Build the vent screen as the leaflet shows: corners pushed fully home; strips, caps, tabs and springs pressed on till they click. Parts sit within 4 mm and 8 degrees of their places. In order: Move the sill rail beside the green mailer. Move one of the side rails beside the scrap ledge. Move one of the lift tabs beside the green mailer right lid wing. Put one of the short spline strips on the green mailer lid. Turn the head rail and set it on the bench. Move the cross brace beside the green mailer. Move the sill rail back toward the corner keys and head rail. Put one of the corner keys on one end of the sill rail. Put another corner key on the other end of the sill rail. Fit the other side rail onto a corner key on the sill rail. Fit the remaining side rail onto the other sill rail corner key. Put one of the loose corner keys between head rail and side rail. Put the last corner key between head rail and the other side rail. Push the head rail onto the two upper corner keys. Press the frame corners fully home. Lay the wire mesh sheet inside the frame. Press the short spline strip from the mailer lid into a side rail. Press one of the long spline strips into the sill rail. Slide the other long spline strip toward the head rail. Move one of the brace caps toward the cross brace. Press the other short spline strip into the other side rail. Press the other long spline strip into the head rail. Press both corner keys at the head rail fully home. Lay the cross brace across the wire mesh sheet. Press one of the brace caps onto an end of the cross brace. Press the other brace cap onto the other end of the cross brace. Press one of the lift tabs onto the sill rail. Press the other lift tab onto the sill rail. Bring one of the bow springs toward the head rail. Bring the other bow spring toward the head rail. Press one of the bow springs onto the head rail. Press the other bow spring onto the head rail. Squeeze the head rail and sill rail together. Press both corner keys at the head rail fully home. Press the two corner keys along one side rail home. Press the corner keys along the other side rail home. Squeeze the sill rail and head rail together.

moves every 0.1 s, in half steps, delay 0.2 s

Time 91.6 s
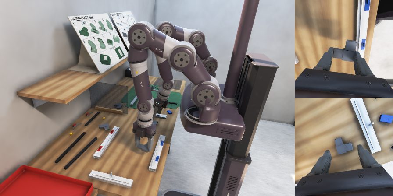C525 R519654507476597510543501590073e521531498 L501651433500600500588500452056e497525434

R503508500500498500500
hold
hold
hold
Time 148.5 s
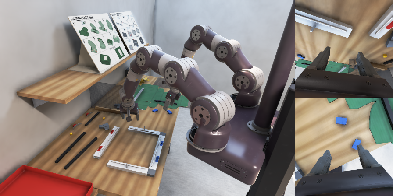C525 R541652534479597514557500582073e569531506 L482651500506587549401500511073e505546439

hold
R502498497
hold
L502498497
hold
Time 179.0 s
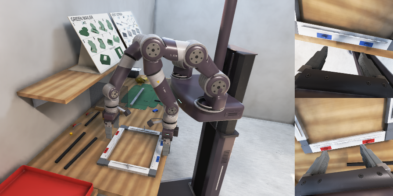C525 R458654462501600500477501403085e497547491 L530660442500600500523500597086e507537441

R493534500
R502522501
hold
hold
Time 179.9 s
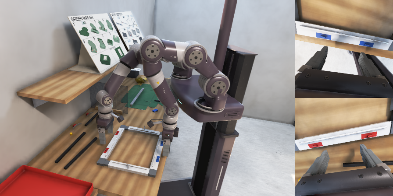C525 R454662461500600500477500403085e494556491 L530661442500600500523500597086e506539441

R505520504 L493518502
R505514504 L495512504
L498506503
hold
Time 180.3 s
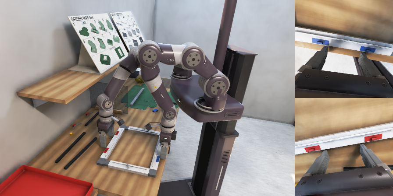C525 R455667462500600500477500403085e494559490 L528665442500600501524500597086e504543441

R502498501
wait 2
R506498502 L498498503
R510498500 L495498504
R513498500 L495498504
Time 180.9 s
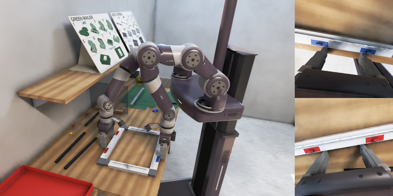C525 R455667462500600500477500403085e494559490 L527666443500600501524500597086e504543442

R514500498 L496498502
R514500498
R516500499
R518500499 L496500502499502502500
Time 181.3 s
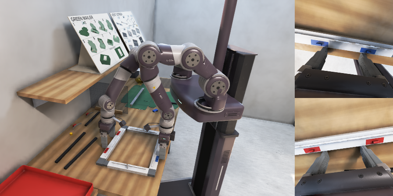C525 R457667461499600500476500403085e494558490 L527666443501600500523499597086e504543442

R518500499
R521500498500498497500
R523500499
R523500499 L488498503
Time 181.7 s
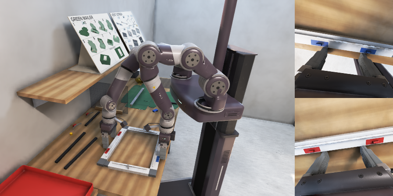C525 R458667460499600500475500403085e495557489 L527666443501600500523500597086e504543443

R524500498 L482498504
R526500499 L475500507
R527502500 L471500506
R527504500
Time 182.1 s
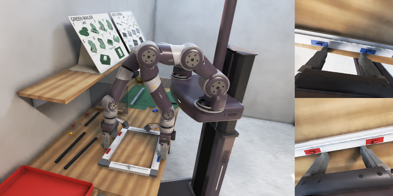C525 R460667460498600500474499403086e496556488 L528666443503600500521500598086e504543443

hold
L469500505
hold
hold
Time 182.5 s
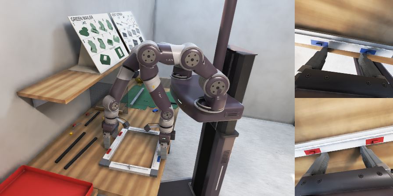C525 R460667460497600500474499403086e497556488 L528665443505600499521500598086e504543443

R520502503 L476500505
R515502503 L483500503
R511502506 L489500502
R506500505 L493496500
R501486506 L501484498
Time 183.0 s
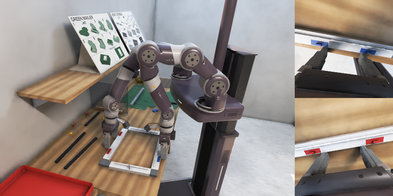C525 R460667460498600500474499403086e496556488 L528666443503600499522500598086e504543443

R496470505 L506468499
R495460504 L510462500
R498464503 L509466502
R500478503 L504480501
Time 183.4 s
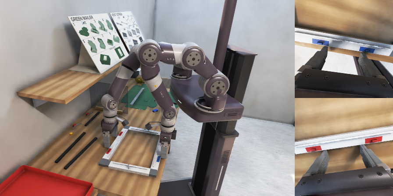C525 R459663460500600500476500403085e496553490 L529661442500600500524500597086e506538442

R500492503
hold
hold
R510474507500508500500 L492480494500510500500
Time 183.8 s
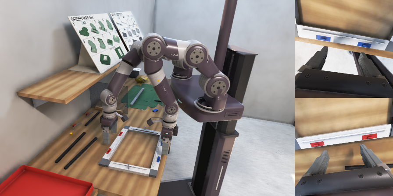C525 R459660461500600500476500403085e496551490 L529658442500600500524500597086e507535441

R523454517499520502484 L477464483500522500484
R543458532499540502500 L458470466500542500500
R562478548500560500500 L442486454500560500500
R568492556500570497500 L430496446500568500500
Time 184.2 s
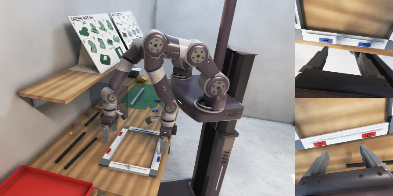C525 R462655463499600499467499406070e499543492 L526654440500600500534500594070e511528437

R568498556500572497500 L427500444500568500500
R570500557501572498500 L429500445500568500500
R572500558501570498500 L429498448499570502500
R574500557501570498500e507484508 L431498449499570502500e505510474
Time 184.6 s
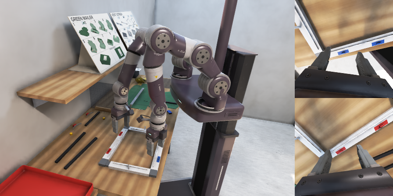C525 R477653475499600499422499437069e503534495 L510653427501600500578499563070e512526428

R573500556501572498500 L432498447499568502500e501514476
R570500557500572500500 L429498445500568500500
R568502556500570500500 L430500446500568500500
R565512550500562497500 L437504451499562502500
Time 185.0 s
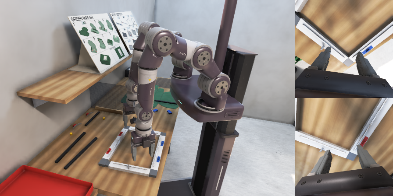C525 R490653485499600500403499477069e506528497 L497653417500600500597500524070e512529422

R555522543501552498500 L446510458500554503500
R533534527500532500500 L465524474499536502500
R515540513500514500500 L484534488499518502500
R505530504 L497526498
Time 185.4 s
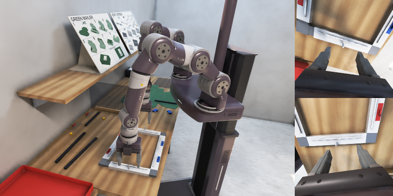C525 R502656494500600500402500519069e506530497 L484655407500600501598500483070e509535417

Re532516524
Re536504529
Re536504532
Re536502529
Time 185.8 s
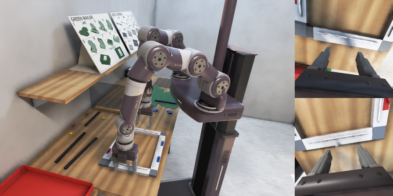C525 R503662495500600500402500522069e505534496 L483659406500600500598500478070e508538417

Re537504530
R499500502
Re535506531
Re535506531
